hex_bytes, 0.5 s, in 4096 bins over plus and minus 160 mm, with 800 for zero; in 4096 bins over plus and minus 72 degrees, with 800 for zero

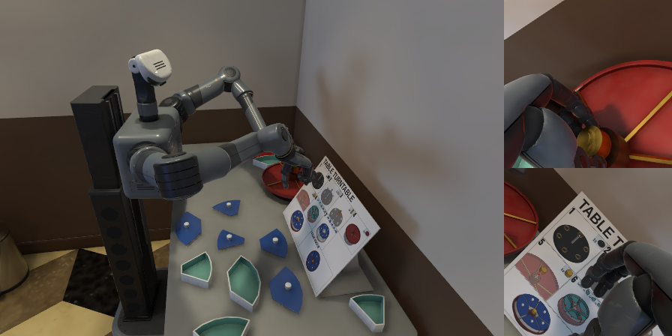R 159 589 912, 0 100 0, 91 0 42, 56, tips 17 11 124, 27 83 125, 6 83 125, -13 40 66. L 211 734 1255, -1 100 0, -69 -1 -72, 25, tips 16 -24 123, 25 -67 125, 6 -63 124, -13 -41 58. Base. Camera 841, 1 51 86, 100 -2 0

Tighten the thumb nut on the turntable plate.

80080080080080080069B80080080080080080080080080080080080081D81F8137FA7F9DCFE6380080080080080C7F28008008007FE7F47F7800800800
